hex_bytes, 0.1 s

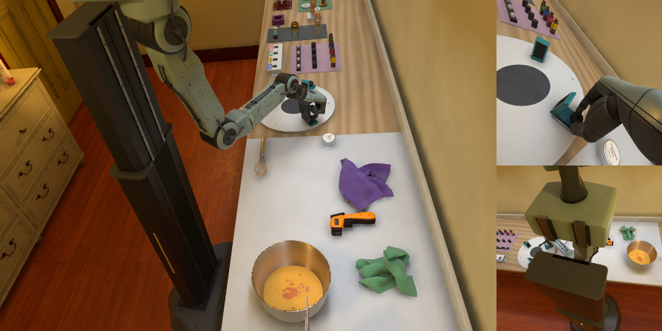R 124 1039 1314, 0 100 0, 85 0 53, 10, tips 17 36 148, 20 77 150, 8 53 82, -14 49 73. Base. Camera 1074, -10 70 71, 99 14 0

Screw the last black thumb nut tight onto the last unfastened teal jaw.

8098007FE7FE8058BFFFF8008008008008008008008007EF8008007F2800800800
